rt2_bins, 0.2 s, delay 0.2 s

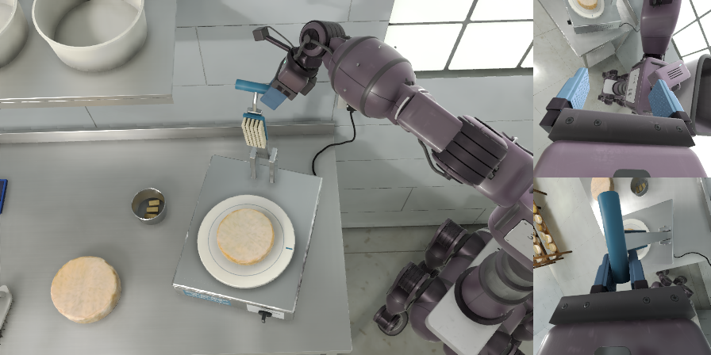R 357 -643 568, 55 -26 -80, -80 -46 -39, 22. L 326 52 736, -9 -73 -68, -98 -5 19, 94. Camera 845 -172 1590, -30 -31 -90, -69 72 -2

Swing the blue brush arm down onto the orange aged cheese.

0 153 142 122 130 125 128 255 128 128 128 128 128 128 0
